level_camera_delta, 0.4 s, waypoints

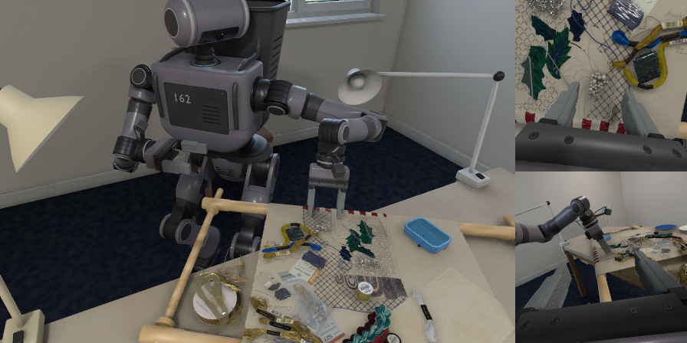R -168 450 741, 96 0 -27, -27 1 -96, 94. L 173 553 641, -5 94 -34, -98 1 18, 62. Camera 628, 0 55 83, 100 0 0

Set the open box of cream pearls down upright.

R500500500500501500500 L500425520500500500505
